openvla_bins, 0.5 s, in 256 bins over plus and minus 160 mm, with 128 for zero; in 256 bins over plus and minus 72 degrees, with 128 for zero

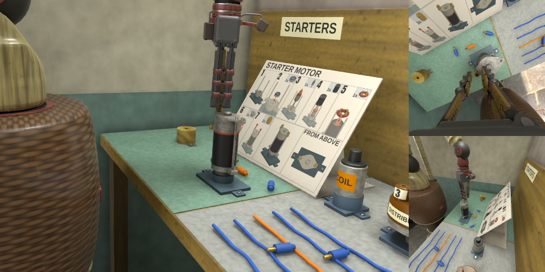R 36 -89 874, -7 96 26, 7 26 -96, 25. Camera 347, 6 -96 -27

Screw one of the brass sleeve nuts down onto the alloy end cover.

128 128 128 128 125 127 14
